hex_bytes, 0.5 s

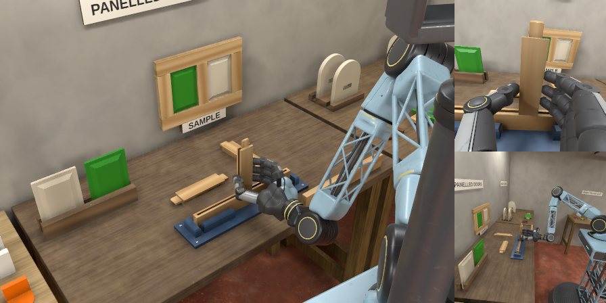R 48 836 1114, -59 0 80, 80 -3 59, 42, tips 0 -33 175, 30 33 178, 0 32 178, -30 31 178. Base. Camera 1814, -1 56 83, 100 1 0

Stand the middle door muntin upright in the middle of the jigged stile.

7FE817792800800800A31800784808800869803800869803800870804800800800
